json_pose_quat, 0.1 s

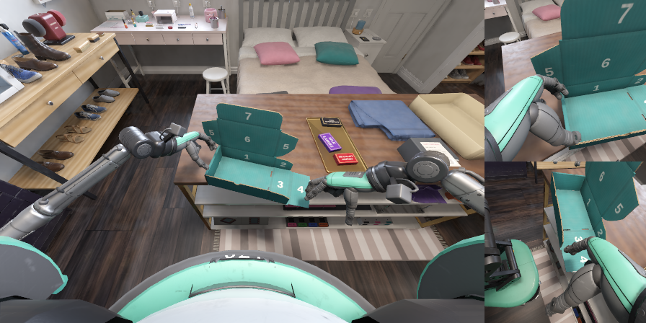R 255 -237 933, -36 10 -93, 71 68 -20, 96, tips 15 -12 123, 23 102 126, 6 106 125, -10 40 66, -21 39 59. L 430 112 938, -10 -53 -84, -99 13 4, 71, tips 15 -4 124, 23 -89 125, 6 -90 125, -10 -40 66, -21 -39 60. Base. Head 0 52. Camera 96 0 1373, 58 0 -81, 0 -100 0
{"right": {"position": [0.255, -0.237, 0.933], "rotation": [0.190, -0.400, -0.896, 0.027], "gripper": 0.096, "thumb": [0.015, -0.012, 0.123], "index": [0.023, 0.102, 0.126], "middle": [0.006, 0.106, 0.125], "ring": [-0.010, 0.040, 0.066], "little": [-0.021, 0.039, 0.059]}, "left": {"position": [0.430, 0.112, 0.938], "rotation": [0.222, 0.637, -0.718, 0.171], "gripper": 0.071, "thumb": [0.015, -0.004, 0.124], "index": [0.023, -0.089, 0.125], "middle": [0.006, -0.090, 0.125], "ring": [-0.010, -0.040, 0.066], "little": [-0.021, -0.039, 0.060]}, "base": [0.000, 0.000, 0.000], "head": [-0.001, 0.900]}

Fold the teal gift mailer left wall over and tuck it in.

{"right": {"position": [0.255, -0.238, 0.932], "rotation": [0.193, -0.400, -0.896, 0.028], "index": [0.024, 0.106, 0.124], "ring": [-0.009, 0.040, 0.066], "little": [-0.021, 0.039, 0.060]}, "left": {"position": [0.430, 0.098, 0.938], "rotation": [0.159, 0.647, -0.733, 0.134]}}
